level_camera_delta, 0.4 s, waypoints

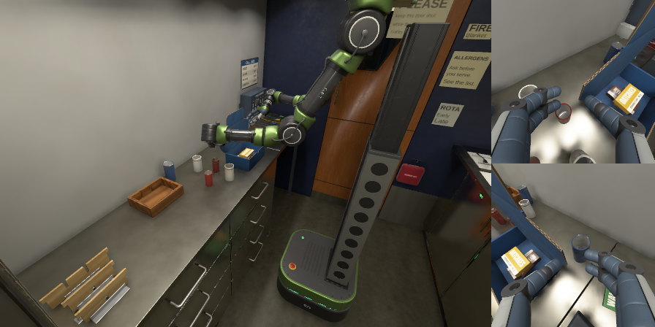R 39 518 1429, -75 62 -23, -30 0 95, 34, tips 0 -26 146, 12 25 146, -12 25 147. L -137 518 1076, -26 62 74, 94 0 33, 35, tips 0 26 146, 12 -26 146, -12 -26 147. Base. Camera 1580, 1 51 86, 100 -2 0

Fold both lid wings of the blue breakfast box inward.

R483500466500493500477t500513500i500488500m500487500 L515500534500508500478t500487500i500512500m500513500 B500500500
